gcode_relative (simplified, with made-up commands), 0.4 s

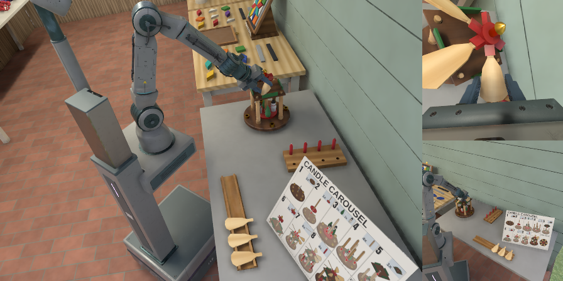R 480 -303 243, 57 -37 -73, 40 -65 64, 46. Base. Camera -507 -927 1027, 51 53 -67, 62 -78 -14

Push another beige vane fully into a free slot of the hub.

G91 G1 X-4.8 Y10.5 Z0.0 A0.1 B0.0 C-8.8 S36.1
